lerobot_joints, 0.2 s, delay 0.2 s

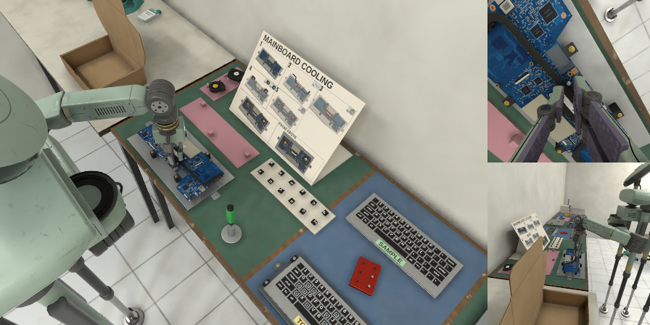R joints -99 94 77 136 78 96 87, 509 166 69, 0 0 -100, -82 58 0, 12. Torso joints 616. Base. Camera 227 -493 974, 38 45 -81, 76 -65 0
{"j1.pos": -98.6, "j2.pos": 93.9, "j3.pos": 76.6, "j4.pos": 135.6, "j5.pos": 77.8, "j6.pos": 96.4, "j7.pos": 87.1, "grip.pos": 10, "t1.pos": 615.7, "forward.pos": 0.0, "left.pos": 0.0, "turn_left.pos": 0.0}

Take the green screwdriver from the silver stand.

{"j1.pos": -95.7, "j2.pos": 96.8, "j3.pos": 71.6, "j4.pos": 135.6, "j5.pos": 72.2, "j6.pos": 97.6, "j7.pos": 83.2, "grip.pos": 33, "t1.pos": 615.8, "forward.pos": 0.0, "left.pos": 0.0, "turn_left.pos": 0.0}
